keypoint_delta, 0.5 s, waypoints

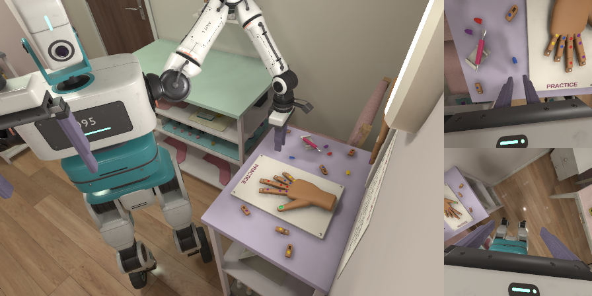R -321 317 290, 0 100 0, -95 0 -33, 128. L 157 683 717, 1 100 -1, -50 -1 -86, 27. Base. Camera 739, -6 69 72, 100 9 0

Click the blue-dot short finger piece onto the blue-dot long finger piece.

R500500500500501500500500500 L548516622498500503502499500 B500500500
